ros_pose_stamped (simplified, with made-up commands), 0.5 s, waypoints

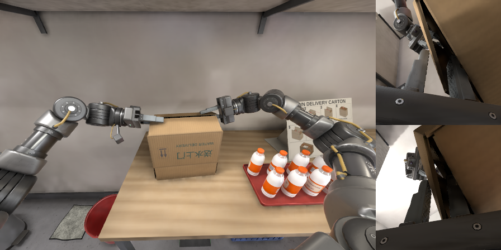R 553 -286 257, 23 95 -22, -33 -13 -93, 22. L 575 -106 260, -23 -95 -21, 72 -2 -69, 26. Base. Head -23 31. Camera 130 -34 509, 79 -33 -52, -39 -92 0
right_pose: {position: {x: 0.5530, y: -0.2864, z: 0.2570}, orientation: {x: -0.753, y: 0.208, z: 0.017, w: 0.625}}
right_gripper: {position: 0.0223}
left_pose: {position: {x: 0.5750, y: -0.1063, z: 0.2598}, orientation: {x: 0.379, y: 0.677, z: -0.607, w: 0.170}}
left_gripper: {position: 0.0262}
base: {forward: 0.0000, left: 0.0000, turn_left: 0.000}
head: {pan: -0.401, tilt: 0.549}

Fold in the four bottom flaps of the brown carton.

right_pose: {position: {x: 0.5694, y: -0.2909, z: 0.2741}, orientation: {x: -0.714, y: 0.323, z: 0.118, w: 0.610}}
right_gripper: {position: 0.0674}
left_pose: {position: {x: 0.5645, y: -0.1024, z: 0.2744}, orientation: {x: 0.389, y: 0.679, z: -0.598, w: 0.173}}
left_gripper: {position: 0.0782}
head: {pan: -0.399, tilt: 0.550}
